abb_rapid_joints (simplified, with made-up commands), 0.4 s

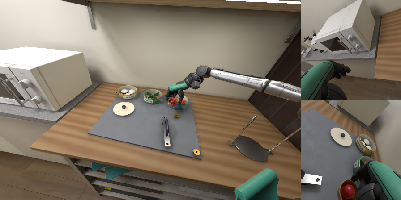R joints 116 75 -112 93 114 -52 -33, 540 -343 108, 0 0 -100, 73 68 0, 27, tips 15 16 124, 15 74 125, 7 44 67, -10 41 59, -22 41 53. L joints 98 84 -52 124 83 -97 46, 418 331 313, 0 0 -100, -98 -17 0, 96, tips 15 12 123, 21 -106 124, 4 -106 125, -13 -107 122, -28 -104 102. Torso joints 226. Base. Camera 150 -34 462, 74 -32 -59, -36 -93 5
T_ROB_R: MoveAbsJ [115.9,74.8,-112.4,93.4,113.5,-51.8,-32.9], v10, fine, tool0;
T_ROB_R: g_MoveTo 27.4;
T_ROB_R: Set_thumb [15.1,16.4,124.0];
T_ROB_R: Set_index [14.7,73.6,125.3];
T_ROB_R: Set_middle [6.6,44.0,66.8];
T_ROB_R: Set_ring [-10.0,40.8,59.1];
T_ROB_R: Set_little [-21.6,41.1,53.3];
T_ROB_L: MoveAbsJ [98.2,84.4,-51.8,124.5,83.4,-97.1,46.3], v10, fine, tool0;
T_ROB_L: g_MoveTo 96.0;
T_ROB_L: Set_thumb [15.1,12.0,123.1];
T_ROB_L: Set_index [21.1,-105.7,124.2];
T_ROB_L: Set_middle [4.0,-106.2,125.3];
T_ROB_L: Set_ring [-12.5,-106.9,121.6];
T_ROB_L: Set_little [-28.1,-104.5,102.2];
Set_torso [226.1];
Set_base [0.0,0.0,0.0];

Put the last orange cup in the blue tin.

T_ROB_R: MoveAbsJ [111.3,64.3,-112.6,65.0,132.1,-61.0,-61.9], v300, fine, tool0;
T_ROB_R: g_MoveTo 12.6;
T_ROB_R: Set_thumb [15.4,22.3,123.4];
T_ROB_R: Set_index [15.9,67.8,124.7];
T_ROB_R: Set_middle [6.6,44.0,66.7];
T_ROB_R: Set_ring [-10.1,41.0,59.0];
T_ROB_R: Set_little [-21.2,41.1,53.1];
T_ROB_L: MoveAbsJ [98.7,84.3,-51.4,124.3,83.7,-97.6,46.3], v10, fine, tool0;
Set_torso [223.7];
Set_base [0.0,0.1,0.0];
